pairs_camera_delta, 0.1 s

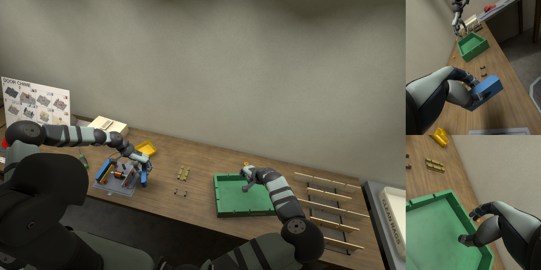R 190 206 948, -5 68 73, -27 -71 65, 45, tips 12 10 104, 20 68 105, 5 69 105, -8 34 55. L -269 170 965, 1 87 49, -99 8 -12, 16, tips 13 -26 104, 20 -54 105, 6 -54 105, -8 -36 47. Base. Camera 972, 5 -69 -72

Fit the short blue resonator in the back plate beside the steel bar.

R: position x=+0 y=+0 z=+0 grip=+1 thumb thumb_x=+0 thumb_y=+0 thumb_z=+0 index index_x=+0 index_y=+0 index_z=+0 middle middle_x=+0 middle_y=-1 middle_z=+0 ring ring_x=+0 ring_y=+0 ring_z=+0 | L: position x=-32 y=-10 z=+12 rotation rx=-0.4 ry=+6.5 rz=+7.6 grip=-15 thumb thumb_x=+2 thumb_y=-21 thumb_z=-8 index index_x=-1 index_y=+10 index_z=-4 middle middle_x=-1 middle_y=+11 middle_z=-5 ring ring_x=+0 ring_y=+0 ring_z=+0 | base forward=+0 left=+0 turn_left=+0.0
